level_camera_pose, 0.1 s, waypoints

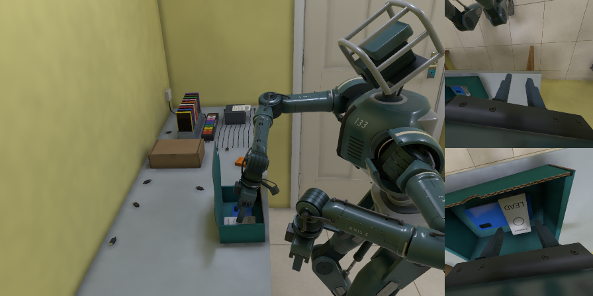R 2 806 1016, -31 95 1, -4 -1 -100, 64. L 146 723 703, -10 98 18, -38 13 -91, 30. Base. Camera 874, -3 48 88, 100 7 0
R501701504469595501496499400064 L536681426490598518462513409030 B500500500

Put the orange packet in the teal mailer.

R503692505469595501496500400064 L536681426490598518462513408031 B500501500
